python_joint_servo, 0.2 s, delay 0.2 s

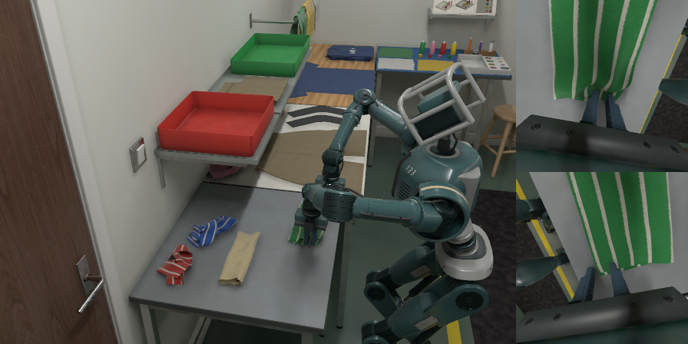R joints 111 37 -125 118 -82 59 -12, 387 -132 17, 0 9 -100, 100 -9 -1, 27. L joints 108 26 -122 105 -80 63 -22, 427 97 14, 1 0 -100, -100 8 -1, 14. Torso joints 298. Base. Camera 267 1436 1095, 22 -83 -51, -97 -24 -3
right.servo_j([1.938, 0.652, -2.173, 2.052, -1.439, 1.030, -0.211])
right.gripper.move(0.027)
left.servo_j([1.889, 0.450, -2.127, 1.840, -1.392, 1.105, -0.383])
left.gripper.move(0.014)
torso.move(0.298)
base.move(0.000, 0.000, 0.000)

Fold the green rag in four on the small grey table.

right.servo_j([1.938, 0.652, -2.172, 2.050, -1.438, 1.030, -0.212])
left.servo_j([1.876, 0.446, -2.127, 1.817, -1.386, 1.107, -0.400])
left.gripper.move(0.008)
